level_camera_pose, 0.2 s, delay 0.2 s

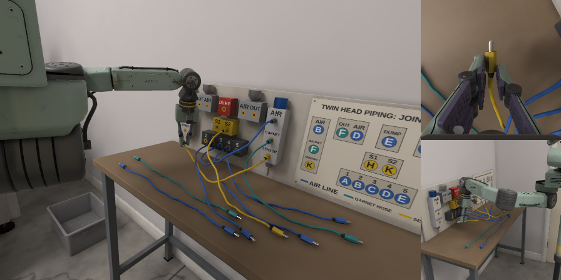R -84 251 781, -5 98 20, 97 0 24, 14. Base. Camera 353, 2 29 96, 100 -8 0
R479563445495598520597500524014 B500500500

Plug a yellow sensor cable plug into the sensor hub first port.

R484544433504598518598500478000
